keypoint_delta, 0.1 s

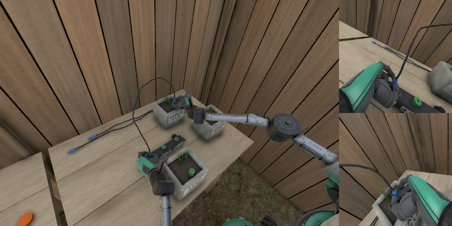R 47 561 658, -78 47 40, 45 -1 89, 0, tips 21 37 105, 19 58 108, 6 45 62, -10 43 56, -22 42 51. L -58 660 388, 17 53 83, 98 1 -21, 0, tips 19 -38 104, 19 -59 108, 6 -45 62, -10 -43 56, -22 -42 50. Base. Camera 722, 4 70 71, 100 -5 0

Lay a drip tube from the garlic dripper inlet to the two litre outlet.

R498517496500503499499503499t500523484i505476482m500499501r500500500l500500500 L499503499505500499496500501t503478486i505524481m500501500r500500500l500500500 B500500500
